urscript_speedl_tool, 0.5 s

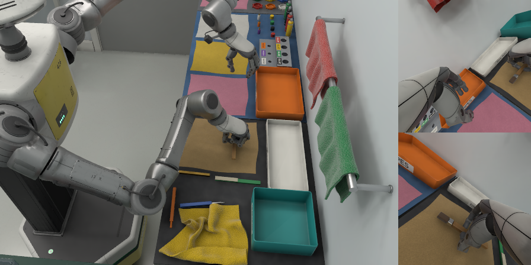R 120 1019 805, -1 100 -1, 99 0 -12, 1, tips 18 39 122, 19 64 124, 7 48 70, -11 45 62. L 147 883 1029, 0 100 0, -94 0 35, 44, tips 14 -20 134, 25 -81 135, 6 -81 135, -11 -82 131. Base. Camera 1036, 0 77 64, 100 0 0

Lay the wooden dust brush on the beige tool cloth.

speedl(in_tool([0.001, 0.000, 0.018, -0.01, 0.01, 0.00]), a=5) # right
rq_move(255) # right
set_thumb([0.000, 0.000, 0.000]) # right
set_index([0.000, 0.000, 0.000]) # right
set_middle([0.000, 0.000, 0.000]) # right
set_ring([0.000, 0.000, 0.000]) # right
speedl(in_tool([0.000, 0.000, 0.000, 0.00, 0.00, 0.00]), a=5) # left
rq_move(145) # left
set_thumb([0.000, 0.000, 0.000]) # left
set_index([0.000, 0.000, 0.000]) # left
set_middle([0.000, 0.000, 0.000]) # left
set_ring([0.000, 0.000, 0.000]) # left
set_base([0.000, 0.000, 0.000])
